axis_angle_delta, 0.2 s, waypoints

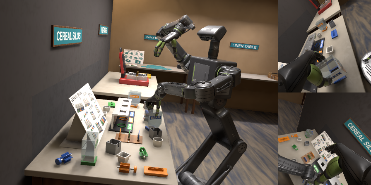R 418 80 507, 0 0 -100, 100 0 0, 96, tips 15 -12 123, 21 106 124, 4 106 125, -13 107 122, -28 104 102. L 388 -46 121, 0 -2 -100, -5 100 -2, 55, tips 15 -11 125, 24 -81 126, 6 -81 125, -10 -40 66, -21 -39 60. Base. Camera 1151 1339 605, -41 -88 -22, -91 40 10

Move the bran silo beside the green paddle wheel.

right position: 0.0 0.0 0.0; rotation: 0.51 -0.86 -0.03 0.1
left position: 0.0 0.0 0.0; gripper: 4.0; thumb: 0.1 -1.1 -0.1; index: -0.1 0.3 0.0; middle: 0.0 0.3 -0.1; ring: 0.0 0.0 -0.2; little: 0.0 0.0 -0.2
base: 0.0 0.0 0.0
